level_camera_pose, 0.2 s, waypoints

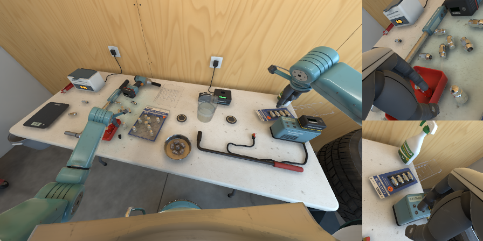R 431 357 374, 0 100 0, 88 0 47, 17, tips 15 24 125, 15 69 126, 6 43 74. L -374 552 411, 3 99 12, 72 6 -69, 15, tips 15 -26 124, 16 -68 126, 6 -44 73. Base. Head -4 52. Camera 637, 0 79 62, 100 0 0
R608589343500600500588500547017t500500500i500500500m500500500 L407638353503599512572506431015t500500500i500500500m500500500 B500500500 E500500

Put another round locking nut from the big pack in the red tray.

Rm499500500 L416638355504598517582506444015
